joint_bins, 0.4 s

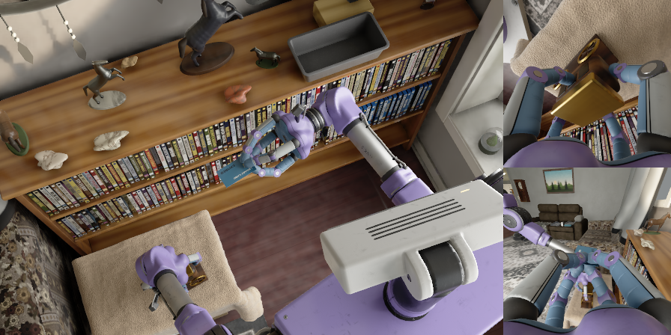R joints 5 7 88 132 -109 83, 507 -39 939, 1 100 0, 71 0 -71, 0, tips 0 -8 177, 8 3 178, -7 6 176, -16 -4 171. L joints 15 2 42 28 -60 -88, 515 253 459, 11 -12 -99, 11 99 -11, 111, tips 0 64 179, 43 -1 175, 0 -66 179, -40 0 175. Camera -8 250 2257, 35 -20 -92, -57 -82 -4

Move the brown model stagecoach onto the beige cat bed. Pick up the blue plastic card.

128 128 128 128 128 128 0 128 128 128 128 128 128 128 128 128 128 128 128 130 128 123 127 131 126 150 128 158 135 150 130 137 126 87 141 113 128 133
